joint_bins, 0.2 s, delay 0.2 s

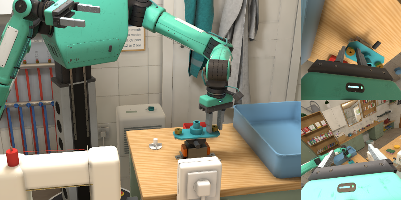R joints 42 34 -3 141 -118 73 28, 500 -167 504, 73 68 -7, 67 -72 -17, 110. L joints 66 32 -66 81 -112 96 42, 676 204 110, 0 -1 -100, -2 -100 1, 36. Torso joints 744. Base. Camera 1683 -672 733, -79 48 -37, 52 85 0

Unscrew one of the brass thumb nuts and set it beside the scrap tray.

128 128 128 128 128 128 128 255 133 130 120 129 133 123 45 83 128 128 128 128
